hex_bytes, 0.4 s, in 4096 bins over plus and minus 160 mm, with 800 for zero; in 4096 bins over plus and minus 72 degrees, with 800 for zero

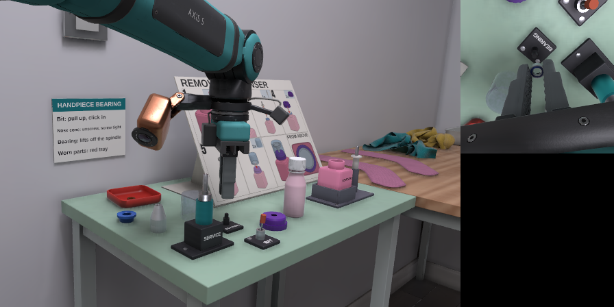R 3 196 687, 0 100 0, 19 0 -98, 15. Camera 267, 1 19 98, 100 -5 0

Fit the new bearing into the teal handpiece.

66FA4F5858037FF713FFF
